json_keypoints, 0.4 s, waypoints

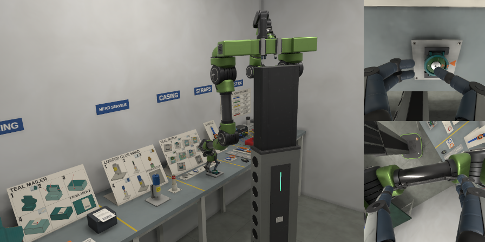R 276 -196 1652, 0 0 -100, 100 0 0, 126, tips 0 -75 146, 12 74 147, -12 74 147. L 385 201 833, 0 -1 -100, 45 -89 1, 34, tips 0 26 129, 12 -25 130, -12 -25 130. Base. Camera -1396 833 1673, 95 -22 -23, -24 -97 -6
{"right": {"points": [276.6, -196.5, 1772.3, 203.3, -196.5, 1652.5, 349.4, -196.5, 1652.2], "thumb": [0.0, -74.8, 145.6], "index": [11.5, 73.6, 146.7], "middle": [-11.5, 73.6, 146.7]}, "left": {"points": [384.1, 201.4, 953.4, 396.5, 176.6, 833.6, 372.5, 224.8, 833.3], "thumb": [0.0, 26.0, 129.2], "index": [11.5, -25.0, 130.3], "middle": [-11.5, -24.9, 130.4]}, "base": [0.0, 0.0, 0.000]}

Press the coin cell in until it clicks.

{"right": {"points": [276.9, -196.6, 1772.3, 203.5, -196.7, 1652.5, 349.6, -196.7, 1652.0]}, "left": {"points": [385.0, 201.8, 946.2, 397.5, 176.9, 826.4, 373.2, 225.6, 826.1], "thumb": [0.0, 25.5, 129.1], "index": [11.5, -25.5, 130.7], "middle": [-11.5, -25.0, 130.4]}, "base": [0.1, -0.1, 0.000]}
